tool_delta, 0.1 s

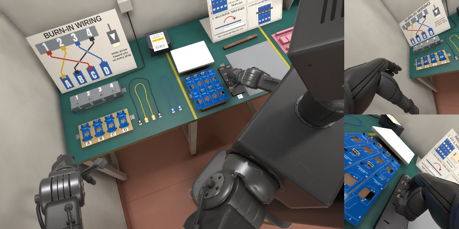R 205 905 566, 0 100 4, -34 -4 94, 0, tips 14 31 90, 16 46 92, 5 37 57, -8 34 51, -17 33 46. L -305 581 104, 0 100 0, 76 0 -65, 81, tips 13 10 103, 18 -89 104, 3 -90 105, -11 -90 102, -24 -88 86. Base. Camera 1738, -8 91 41, 100 9 0

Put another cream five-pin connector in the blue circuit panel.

R528540489497492502500t501504498i501496498m500500498r500500499l500500499 L500500500
